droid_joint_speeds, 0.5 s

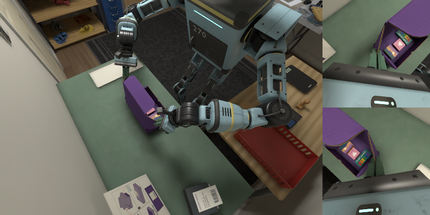R joints 72 42 -55 109 56 -69 10, 554 -149 181, 45 39 -81, 69 -72 4, 2. L joints 91 45 -76 93 83 -55 -17, 594 165 182, 33 -49 -81, -86 -50 -4, 2. Torso joints 444. Base. Camera 789 378 857, -35 -34 -87, -75 66 4

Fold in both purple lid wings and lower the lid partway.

[-0.05, -0.17, -0.07, 0.22, -0.62, -0.35, 0.94, 1.00, -0.01, 0.04, -0.10, 0.42, -0.78, -0.01, 1.31, 1.00, -0.002, 0.000, 0.000, 0.000]
